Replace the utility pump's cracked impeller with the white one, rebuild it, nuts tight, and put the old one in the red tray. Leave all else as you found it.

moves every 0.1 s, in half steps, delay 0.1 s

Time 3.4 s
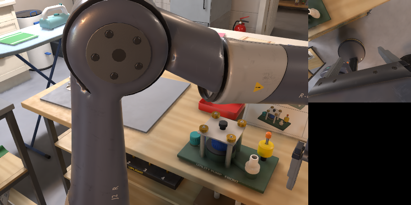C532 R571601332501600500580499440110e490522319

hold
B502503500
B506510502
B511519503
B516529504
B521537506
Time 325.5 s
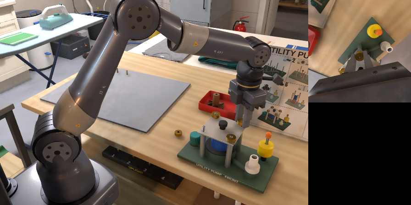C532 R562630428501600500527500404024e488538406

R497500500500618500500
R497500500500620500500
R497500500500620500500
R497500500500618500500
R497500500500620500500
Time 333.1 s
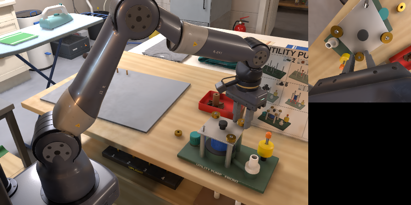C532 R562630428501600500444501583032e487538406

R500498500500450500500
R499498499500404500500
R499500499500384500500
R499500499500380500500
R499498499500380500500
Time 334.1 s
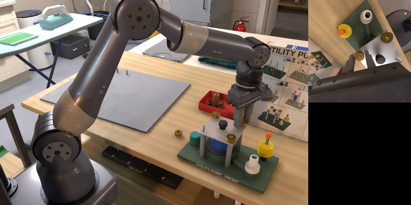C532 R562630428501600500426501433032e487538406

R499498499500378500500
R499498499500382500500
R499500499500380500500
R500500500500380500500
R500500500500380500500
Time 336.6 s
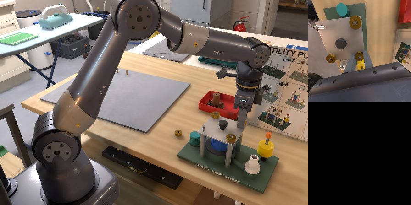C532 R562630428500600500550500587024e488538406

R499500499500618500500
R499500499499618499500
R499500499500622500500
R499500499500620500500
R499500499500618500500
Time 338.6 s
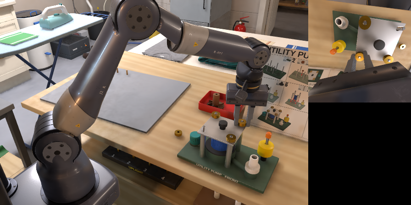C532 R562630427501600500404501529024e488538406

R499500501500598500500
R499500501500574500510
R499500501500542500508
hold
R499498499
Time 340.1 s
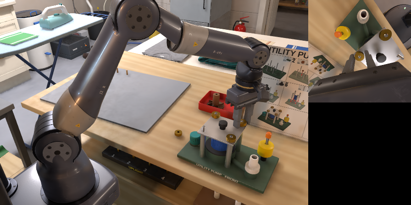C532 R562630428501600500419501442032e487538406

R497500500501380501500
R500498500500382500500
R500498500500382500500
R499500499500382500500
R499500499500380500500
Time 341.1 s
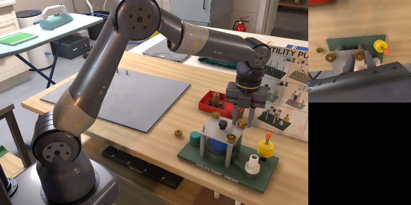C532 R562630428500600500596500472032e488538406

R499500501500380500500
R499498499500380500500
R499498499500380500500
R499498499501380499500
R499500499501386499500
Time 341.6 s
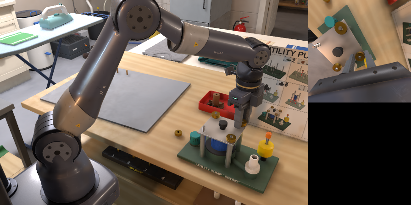C532 R562630428500600500566500575032e488539406

R499498499500402500500
R500498500500426500468
R499500501500460500500
R499500499500486500500
hold
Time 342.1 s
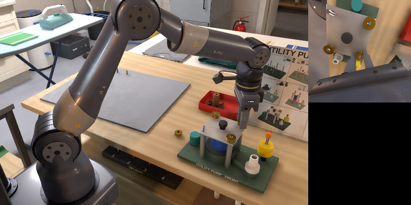C532 R562630428501600500505500600024e488538406

hold
hold
R497500500500550500500
R497500500500600500500
R497500500500618500500
R497500500500620500500
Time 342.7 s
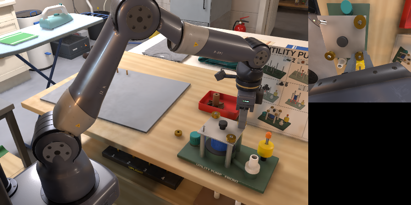C532 R562630428501600500540500592024e488538406

R497500500500618500500
R497500500500620500500
R497500500500620500500
R497500500500620500500
R497500500500620500500
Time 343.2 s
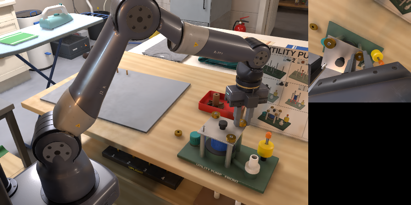C532 R562630428501600500600499504024e488538406

R497500500500620500500
R497500500500620500500
R497500500500618500500
R497500500500620500500
R497500500500622500500
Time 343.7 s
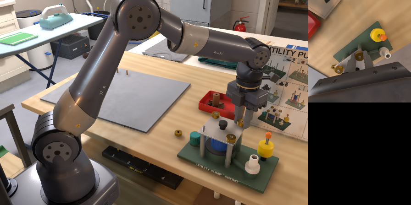C532 R562631428501600500548500412024e488538406

R497500500500620500500
R497500500500620500500
R497500500500618500500
R497500500500622500500
R497500500500622500500
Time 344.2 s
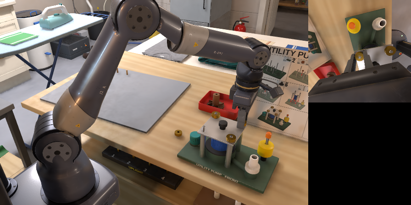C532 R562631428501600500442501419024e488538406

R497500500500620500500
R497500500500618500500
R497500500500620500500
R497500500500620500500
R497500500500618500500
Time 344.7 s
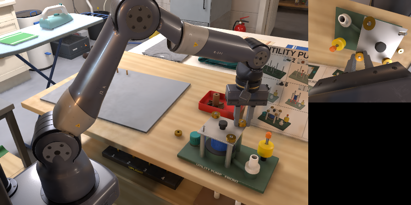C532 R562631428501600500401501517024e488538406

R497500500500596500500
R497500500500574500510
R497500500500544500508
hold
hold
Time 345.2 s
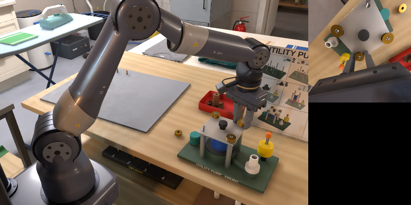C532 R562631428501600500443501582032e488538406

R500498500500490500500
R500498500500450500500
R499498499500406500500
R499498499500384500500
R499500499500382500500
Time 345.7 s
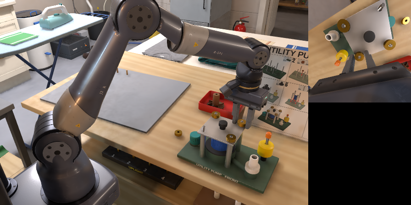C532 R562631428501600500418501557032e488538406

R500500500500380500500
R499498499500380500500
R499498499500380500500
R499498499500382500500
R500500500501382501500
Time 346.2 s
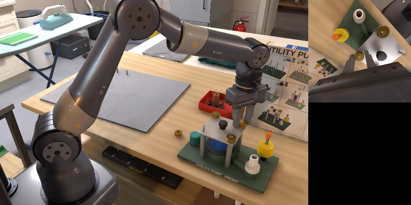C532 R562631428501600500413501450032e487538406

R500500500500382500500
R499500499500380500500
R497498500500380500500
R497498500500382500500
R499498499500380500500
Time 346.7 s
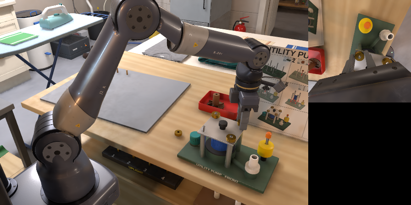C532 R562631428501600500506500400032e488538406

R499498499500380500500
R500500500500380500500
R500500500500380500500
R499500499500380500500
R499498499499382499500
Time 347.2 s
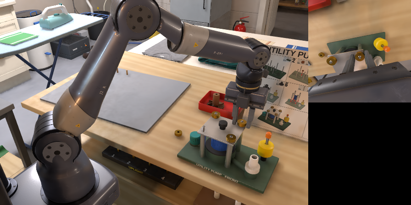C532 R562631428501600500593500463032e488539406

R499498499499382499500
R497498500500380500500
R497498500500380500500
R499498499500382500500
R500500500500386500500
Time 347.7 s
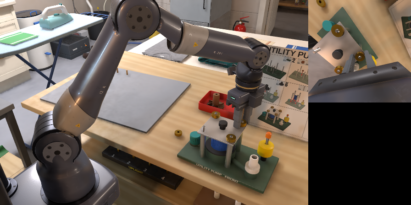C532 R562631428501600500574499567032e488538406

R500500500500402500500
R499498499500426500468
R499498499500460500500
R499500499500486500500
hold
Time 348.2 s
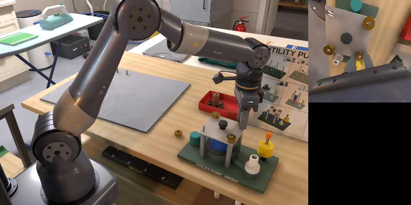C532 R562631428501600500506500600024e488538406

hold
hold
R499500499500546500500
R499500499500594500500
R499500499500614500500
R499500499500616500500
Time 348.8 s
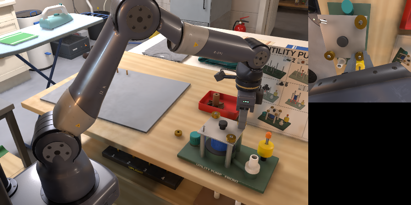C532 R562631428501600500537500593024e488539406

R499500499500614500500
R499500499500612500500
R499500499500614500500
R499500499500614500500
R499500499500612500500
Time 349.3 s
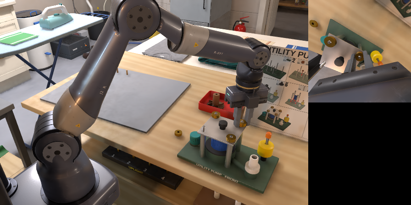C532 R562631428500600500599500511024e488539406

R499500499500614500500
R497500500500616500500
R496500499500612500500
R496500499500612500500
R496500499500614500500
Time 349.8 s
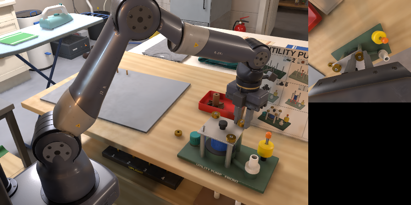C532 R562631428501600500558500419024e488539406

R496500499500614500500
R497500500500612500500
R497500500500594500500
R497500500500582500500
R497500500500572500500
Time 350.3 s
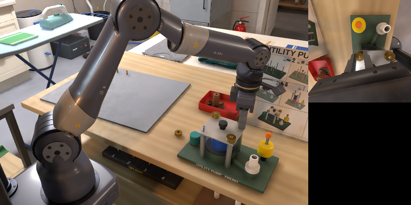C532 R563631428501600500462501407024e488539406

R497500500500574500500
R497500500500574500500
R499500499500570500500
R499500499500546500500
R499500499500518500500
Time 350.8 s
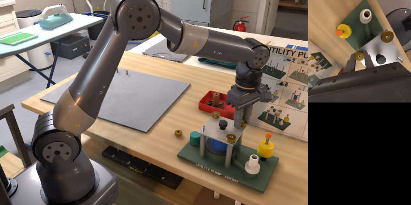C532 R562631428501600500414501449026e488538406

hold
hold
R499500499500502500514
hold
hold
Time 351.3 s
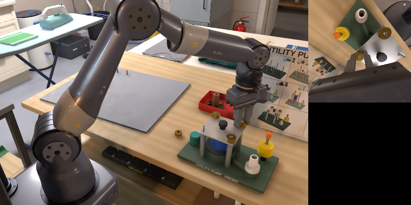C532 R562631428501600500411501455026e488538406

hold
hold
hold
R499484499
R499460499
R492448503500488500500
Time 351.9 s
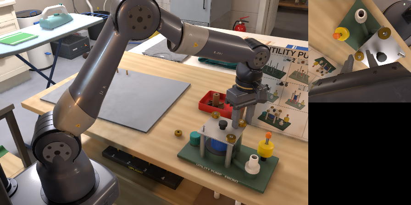C532 R562630428501600500410501456040e487538406

R482450511500464500500
R461466521500438500500
R438482535500414500500
R424496544500402500500
R416506547500396500500
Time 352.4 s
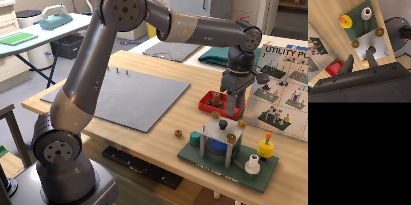C532 R554620432501600500437501422040e479533406

R416512547500396500500
R414514549499394501500
R420524546499394501500
R423540543501392501500
R434556537501392501500
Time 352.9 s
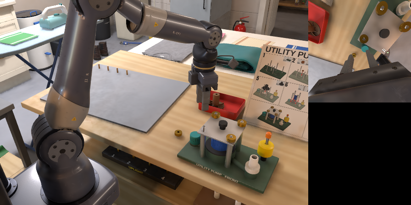C532 R532624445501600499530499405040e466527409

R443570532500392500500
R454578526500396500500
R463582520500398500500
R475572512500418500500
R487556505500452500500
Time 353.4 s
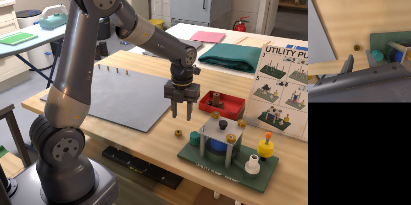C532 R517643454501600500596499473040e466529415

R497534500501480501500
R499514499
R499500499500500500500
hold
hold
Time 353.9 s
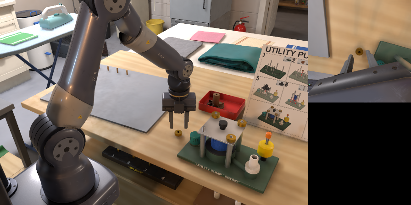C532 R516652454501600500600499496040e470532419

hold
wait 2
R499520499
R499540499
R499542499
R499530499
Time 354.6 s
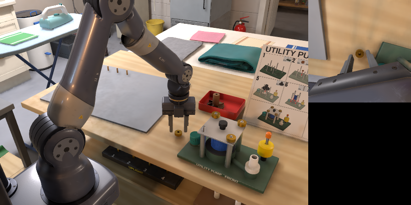C532 R516657454501600500600499496040e472533420

R499516499
hold
hold
R500498500500500500460
hold
hold
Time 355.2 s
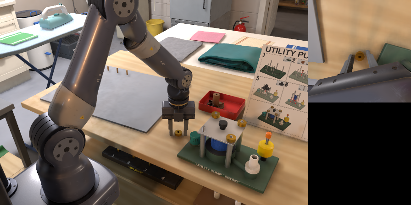C532 R516660454501600500600499496038e474535422

R500500497
hold
hold
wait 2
R500484500500496500500
R501466499500490500500
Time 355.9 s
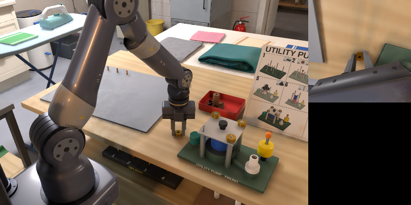C532 R516660454501600500600499496024e474535422

R504442493500468500500
R506422484500446500500
R513410471500430500500
R521404457500422500500
R525406449500418500500
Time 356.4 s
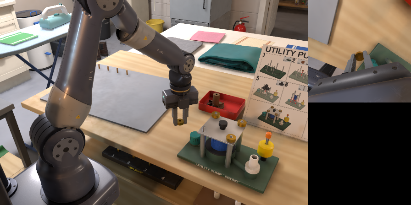C532 R517643451501600500595499532024e466528414

R527408446500418500500
R533420438497418500500
R538434426497418500500
R538456423500426500500
R535474429500436500500
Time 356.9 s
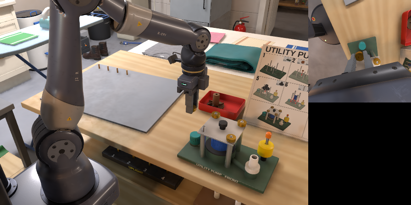C532 R526621435501600500545500589024e458523402

R529496445499448499500
R518516465499462499500
R508528483500476500500
R503530494500488500500
R500520497
